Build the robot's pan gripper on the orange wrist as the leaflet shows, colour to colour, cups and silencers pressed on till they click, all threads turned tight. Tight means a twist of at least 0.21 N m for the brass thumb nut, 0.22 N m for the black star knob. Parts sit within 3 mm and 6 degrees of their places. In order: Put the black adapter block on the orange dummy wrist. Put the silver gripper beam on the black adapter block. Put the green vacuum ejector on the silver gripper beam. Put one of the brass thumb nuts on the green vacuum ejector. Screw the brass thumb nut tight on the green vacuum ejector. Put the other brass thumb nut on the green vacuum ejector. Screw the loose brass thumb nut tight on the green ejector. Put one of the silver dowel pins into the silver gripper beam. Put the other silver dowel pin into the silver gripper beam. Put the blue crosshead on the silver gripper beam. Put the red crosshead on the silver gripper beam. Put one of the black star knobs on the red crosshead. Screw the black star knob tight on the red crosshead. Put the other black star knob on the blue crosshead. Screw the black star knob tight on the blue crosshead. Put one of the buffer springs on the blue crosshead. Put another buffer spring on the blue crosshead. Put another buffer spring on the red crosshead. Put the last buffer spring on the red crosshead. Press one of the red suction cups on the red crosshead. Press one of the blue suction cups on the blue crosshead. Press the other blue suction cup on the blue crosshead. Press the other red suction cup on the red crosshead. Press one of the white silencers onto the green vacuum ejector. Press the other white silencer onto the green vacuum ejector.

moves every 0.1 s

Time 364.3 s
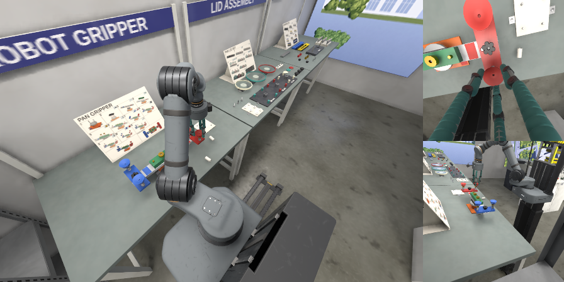C550 R483658393500600501522499598046e478556342

R500500500
R500497500
hold
hold
R500497500499500500511
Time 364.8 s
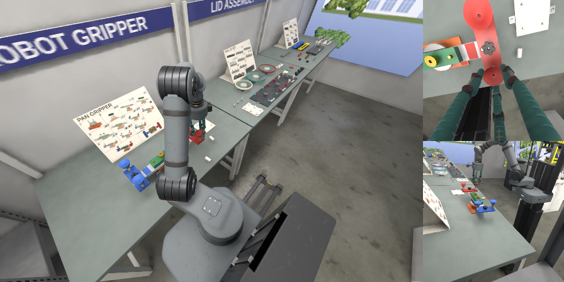C550 R483658392500600501522499598046e478555340

hold
hold
hold
hold
hold
R501500499
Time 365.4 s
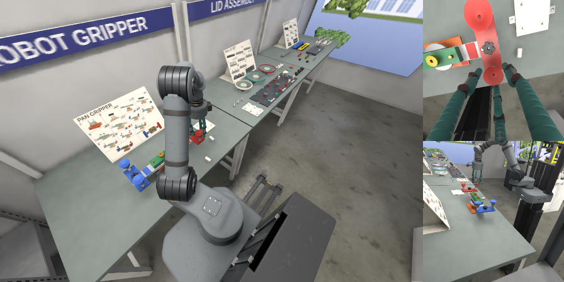C550 R483657393500600500521500598058e478556341

hold
hold
R500485501
R501472502500498500480
R503475503500486500500
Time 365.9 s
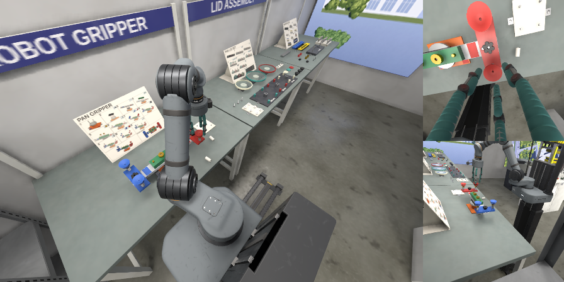C550 R483651393500600500520500598057e479554339

R505485505500473500500
R505493507500464500500
R505497507499461500500
R506498507499460500500
R507499507500460500500
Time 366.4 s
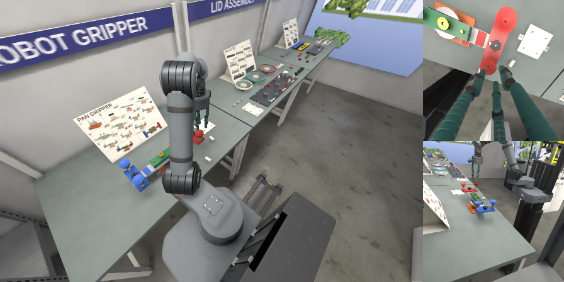C550 R486646396500600500457500590038e481552341

R507500507500459500500
R506500507500459500500
R506500508500459500500
R507501508500459500500e504503507
R507501508500460500500
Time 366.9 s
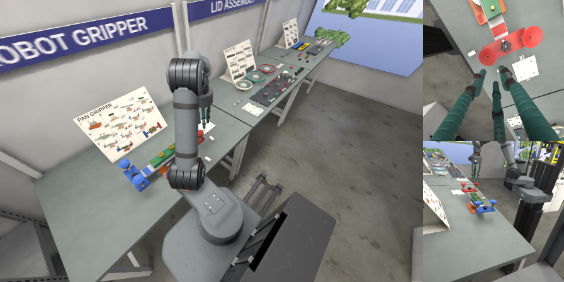C550 R490646400500600500406500534038e484553345

R506500507500459500500
R507500508500459500500
R508501508500459500500
R507503507500460500500
R506504507500460500500
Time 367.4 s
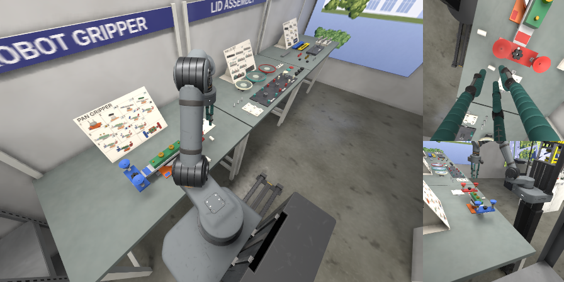C550 R493647404500600500409500458038e488554349

R505505507500459500500
R506508507500459500500
R507515508500460500500
R507523509500460500500
R507532509500459500500
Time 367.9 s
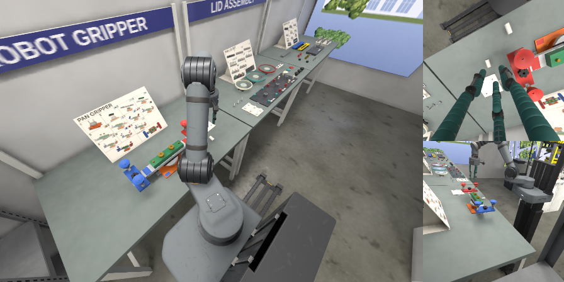C550 R497654409500600500465500406038e492556356

R507538508500459500500
R507540507500460500500
R506539507501461500500
R505535507501466501500
R505531506501471500500
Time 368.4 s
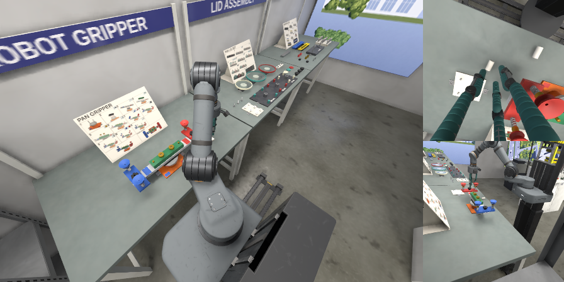C550 R500675413500600499537499407038e497565367

R504525505501476500500
R503519503500481500500
R502513502500487500500
R501508502501492500500
R501504501501496500500
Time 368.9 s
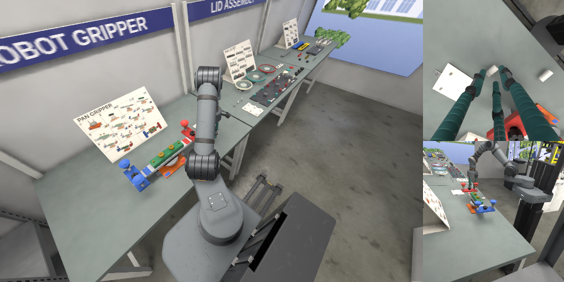C550 R502685414500600500564500424038e499570373

hold
hold
hold
hold
R499508500500502500500
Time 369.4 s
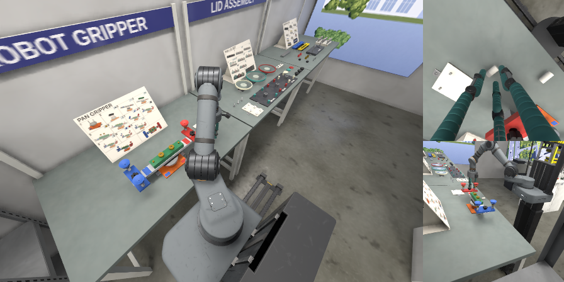C550 R502685415500600500565500424038e499570373

R498516500500503500500
R498519500
R499518501
R500516500
R500513500
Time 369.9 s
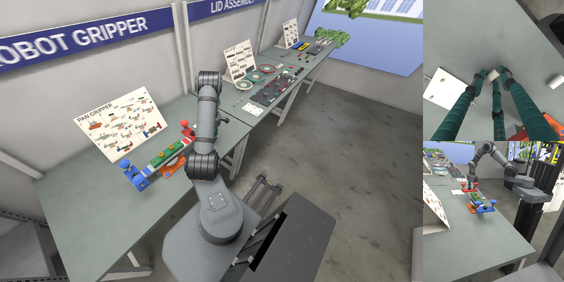C550 R502695414500600500563500423038e499576377

R500507500
hold
hold
R500500500500500500476
hold
hold
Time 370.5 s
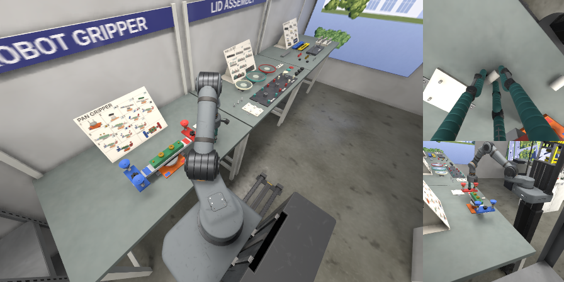C550 R501696414500600500563500422033e499577377

hold
hold
hold
hold
hold
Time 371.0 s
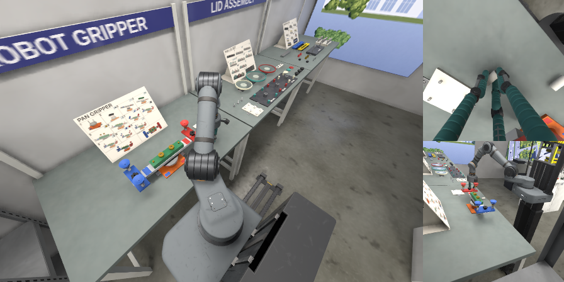C550 R502696414500600500563500422023e499577377

hold
hold
R500485500
R500468500
R500455496499501501500
R499450491497504502500
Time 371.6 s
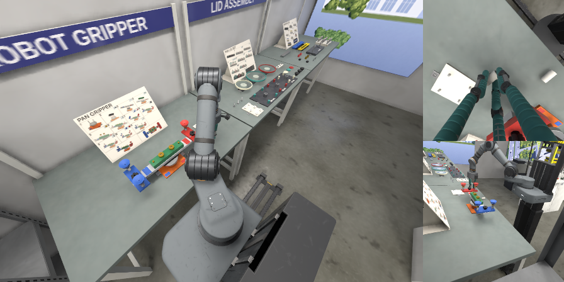C550 R501687414500600500563500422023e499569372

R497451482493509504500
R495453473489514506500e504482481
R492455468487517508500
R489455466486518508500
R488455467485518508500
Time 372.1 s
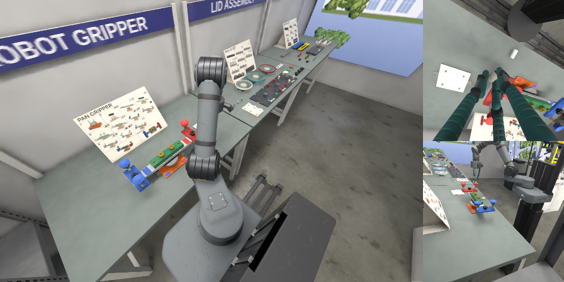C550 R498658400487598485541492409023e501557360

R486456470485518509500
R482455471485519510500
R480456473484520511500
R479467476484520511500
R477480481484521512500
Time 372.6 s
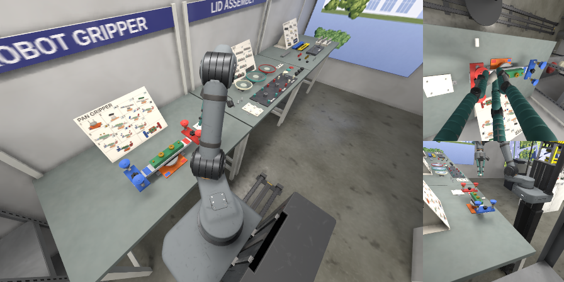C550 R489635385462588470511472405023e506552353

R476490485484522512500
R476496489484522512500
R478498493485521512500
R479499497487520512500
R481499502488520512500
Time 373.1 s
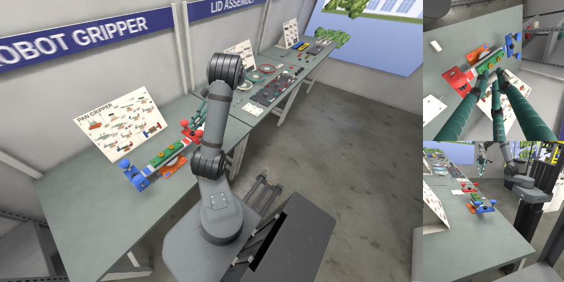C550 R476632380432567469484445418023e511554355

R483499506487521512500
R486499511488520511500
R488499515489520511500
R491498518489520511500
R494498519490519512500
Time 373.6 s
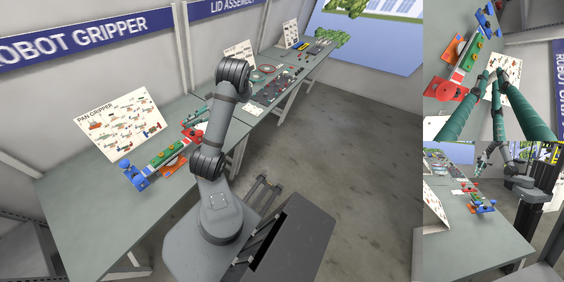C550 R469632386411544487471424442023e517558358

R498499522490519512500
R501499524490520511500
R505499526491520511500
R507499527492519511500
R511499528492519511500
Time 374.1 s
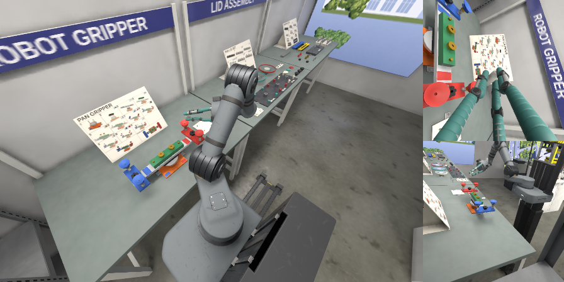C550 R470631400404523515474409468023e525565362

R514501528492519511500
R518506529493519511500
R522512529493519511500
R526519529493519511500
R529524528493518510500
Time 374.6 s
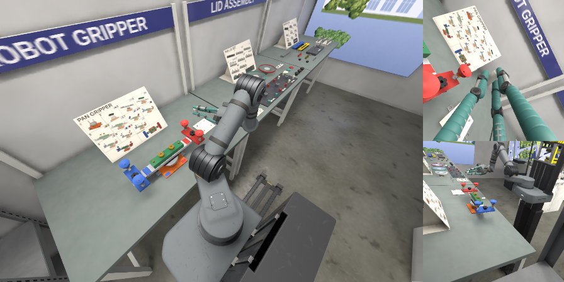C550 R481636416411507546487401489023e535576366

R530525525494518509500
R528523521495517508500
R522517516496513506500
R515511511497508504500
R508506505
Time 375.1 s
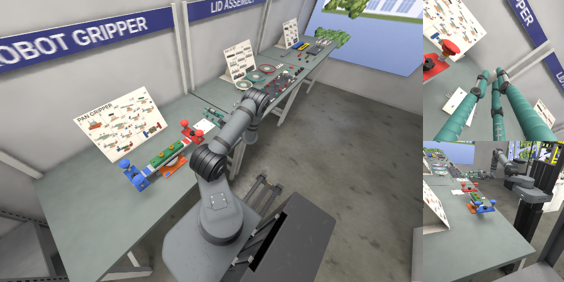C550 R493646426425500566499400499023e542589369

hold
hold
R499500500
hold
hold
B500504500
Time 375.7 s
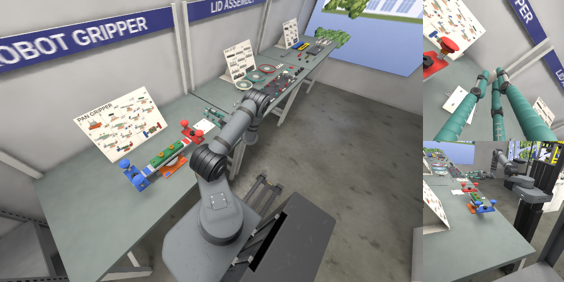C550 R494648427426500567500400500023e543590369

B500514500
R499499499500501500500 B499527500
B498541500
B499551500
B499557500
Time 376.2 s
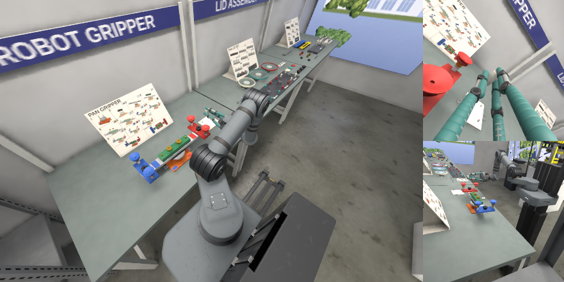C550 R494647427427500568500400500023e542590369

B498560500
B498559500
B499553500
B499543500
B499531500
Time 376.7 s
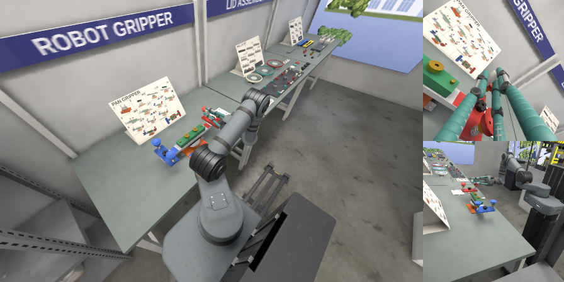C550 R494647427427500568500400500023e543589369

R502501502500499500500 B500517500
hold
hold
hold
hold
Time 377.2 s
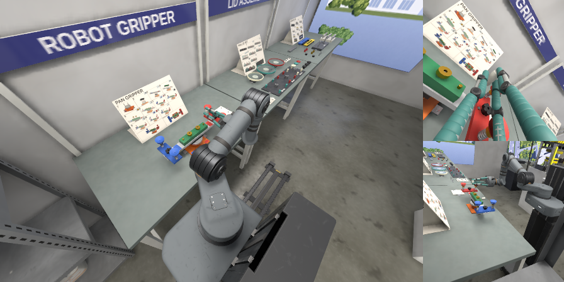C550 R494648427426500567500400500023e542590369

hold
hold
hold
R502508501
R502516502
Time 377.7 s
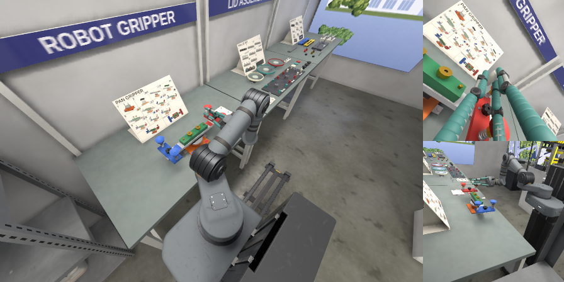C550 R494648427426500568500400500023e543591369

R502519502
R501518501
R500513500
R500509499
hold
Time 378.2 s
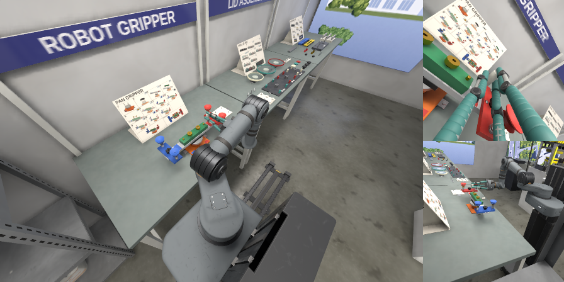C550 R495657427426500567500400500023e545599371

R500501500
hold
hold
hold
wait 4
R492501492500501500500
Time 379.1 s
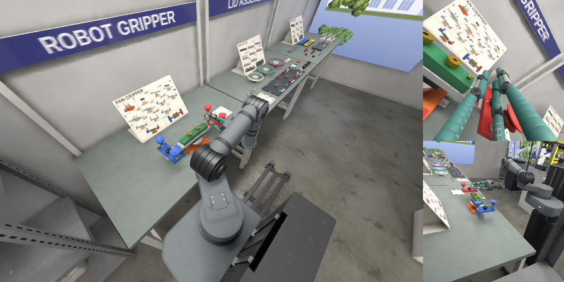C550 R494657427426500568500400500023e545599371

R485503485500502501500
R482503482
R482504482
R489506488501500500500
R495508495
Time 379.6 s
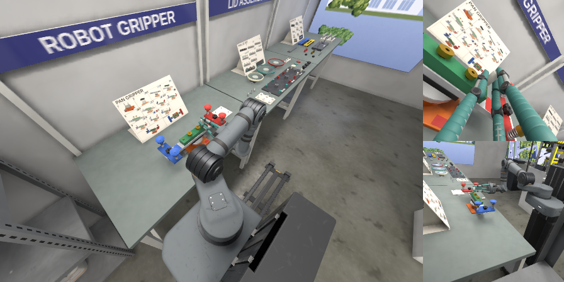C550 R487660419428499570501400499023e543601370

R499507499
R500506501
R501505501
R500506500
hold
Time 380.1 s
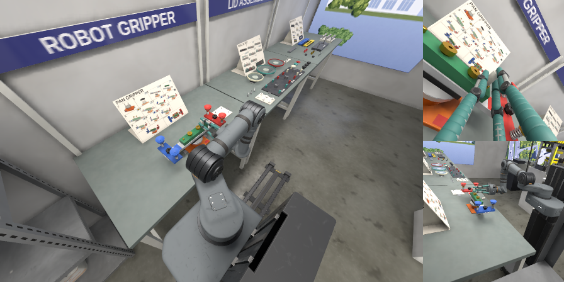C550 R486661419428497569502400498023e543605371

hold
R500499501
R502493503
R510490510
R518491517499499500500
